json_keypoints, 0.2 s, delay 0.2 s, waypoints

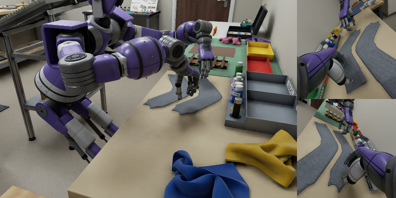R 521 -124 64, 0 0 -100, 50 87 0, 40, tips 15 19 125, 23 75 125, 6 74 126, -10 41 66. L 544 167 47, 0 0 -100, -42 91 0, 40, tips 15 -19 125, 24 -74 126, 6 -74 125, -10 -40 66. Base. Camera 665 -950 455, -30 84 -45, 94 33 0
{"right": {"points": [520.5, -123.9, 183.9, 505.5, -150.5, 64.0, 535.6, -98.0, 63.9], "thumb": [14.6, 19.1, 124.7], "index": [23.3, 74.7, 125.4], "middle": [5.9, 74.4, 125.6], "ring": [-9.8, 40.6, 66.1]}, "left": {"points": [544.0, 167.9, 167.5, 531.6, 194.8, 47.3, 556.8, 139.9, 47.6], "thumb": [14.6, -18.8, 124.7], "index": [23.9, -74.3, 125.5], "middle": [6.5, -74.0, 125.4], "ring": [-9.9, -40.1, 66.1]}, "base": [0.0, 0.0, 0.000]}

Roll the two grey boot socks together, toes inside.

{"right": {"points": [521.2, -122.4, 158.6, 506.3, -148.3, 38.6, 535.9, -95.5, 38.7], "thumb": [14.7, 18.9, 124.7], "middle": [5.9, 73.9, 125.5], "ring": [-9.8, 40.5, 65.5]}, "left": {"points": [544.6, 167.0, 153.4, 531.9, 194.2, 33.3, 557.8, 138.9, 33.6], "thumb": [14.7, -18.7, 124.7], "middle": [6.5, -74.0, 125.5], "ring": [-9.9, -40.1, 66.2]}, "base": [-0.4, 0.1, 0.000]}
